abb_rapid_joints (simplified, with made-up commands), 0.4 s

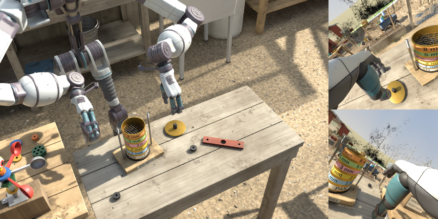R joints 84 49 -128 136 -24 -105 120, 503 -193 933, 59 -13 -79, 77 -18 61, 119, tips 21 -14 151, 33 130 154, 9 130 155. L joints 44 47 -47 124 26 -83 54, 595 163 951, 0 0 -100, -100 5 0, 59, tips 21 -12 153, 34 -91 154, 9 -92 154. Torso joints 547. Base. Camera 1568 -449 2088, -61 36 -71, 55 83 -5
T_ROB_R: MoveAbsJ [83.7,49.4,-127.9,135.9,-24.3,-104.9,119.8], v10, fine, tool0;
T_ROB_R: g_MoveTo 119.0;
T_ROB_R: Set_thumb [21.0,-14.0,151.5];
T_ROB_R: Set_index [33.5,129.6,153.8];
T_ROB_R: Set_middle [9.1,130.2,154.5];
T_ROB_L: MoveAbsJ [44.2,46.8,-47.4,124.2,26.4,-82.8,53.9], v10, fine, tool0;
T_ROB_L: g_MoveTo 58.7;
T_ROB_L: Set_thumb [21.3,-12.4,153.2];
T_ROB_L: Set_index [33.7,-91.5,154.4];
T_ROB_L: Set_middle [9.0,-91.6,154.2];
Set_torso [547.4];
Set_base [0.0,0.0,0.0];

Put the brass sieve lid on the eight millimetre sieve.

T_ROB_R: MoveAbsJ [83.8,49.5,-127.9,136.0,-24.4,-105.0,119.8], v10, fine, tool0;
T_ROB_R: Set_thumb [21.0,-14.3,152.2];
T_ROB_R: Set_index [34.3,129.5,153.9];
T_ROB_R: Set_middle [9.1,130.3,154.5];
T_ROB_L: MoveAbsJ [39.4,48.3,-49.4,120.1,22.3,-74.1,53.8], v200, fine, tool0;
T_ROB_L: g_MoveTo 26.0;
T_ROB_L: Set_thumb [23.4,-42.3,149.2];
T_ROB_L: Set_index [32.7,-79.5,152.4];
T_ROB_L: Set_middle [8.0,-79.6,151.2];
Set_base [-0.1,-0.1,0.0];
